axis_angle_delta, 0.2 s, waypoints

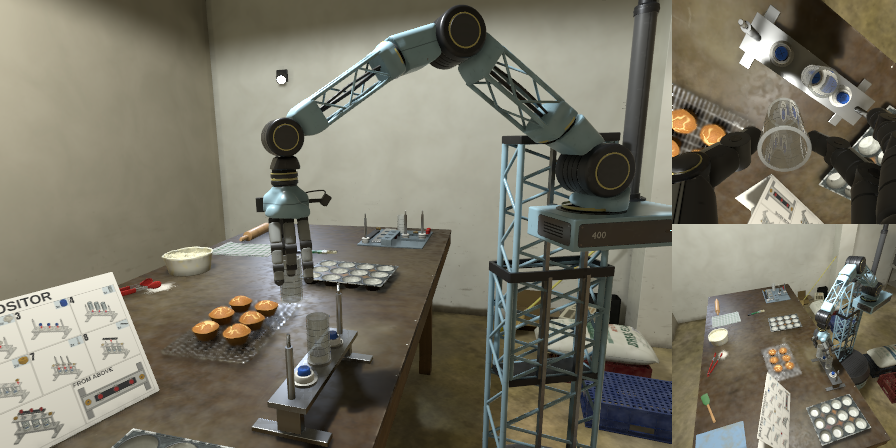R 159 -791 289, 1 0 -100, 100 10 1, 44, tips 0 -34 175, 30 94 176, 0 32 177, -30 95 176. Base. Camera 1113 -778 566, -98 10 -20, 11 99 -3

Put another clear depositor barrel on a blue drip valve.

position: 1.7 0.3 0.8; rotation: 0.03 0.00 1.00 0.5; gripper: 2.9; thumb: 0.0 2.3 -0.7; index: 0.0 0.1 0.0; middle: 0.0 -3.4 -1.3; ring: 0.0 0.0 0.0
